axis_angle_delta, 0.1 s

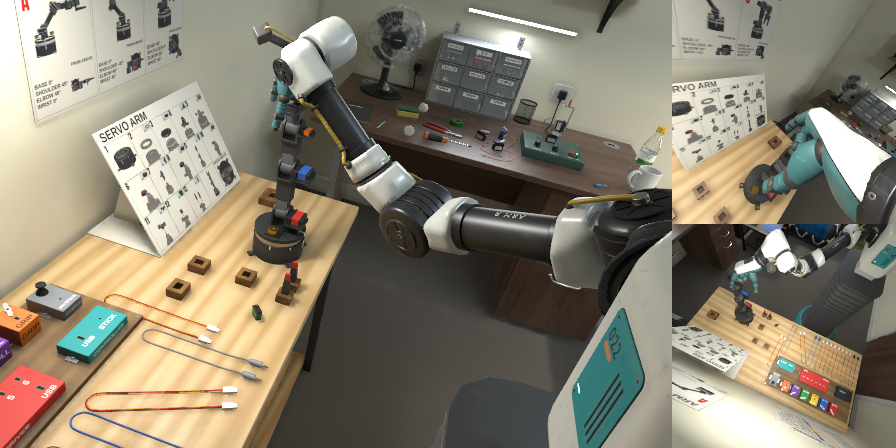R 589 -555 386, 27 -4 -96, 44 -88 16, 61, tips 15 -5 124, 15 98 125, 6 44 74, -10 40 66, -21 39 60. Base. Camera 263 329 758, 15 -82 -55, -94 -29 17

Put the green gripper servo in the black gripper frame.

position: -0.1 2.2 -2.5; rotation: -0.29 0.12 0.95 10.0; gripper: 6.2; thumb: 0.0 -0.1 0.0; middle: 0.0 0.0 0.0; ring: 0.0 0.0 -0.1; little: 0.0 0.0 -0.1
base: 0.0 0.0 0.0
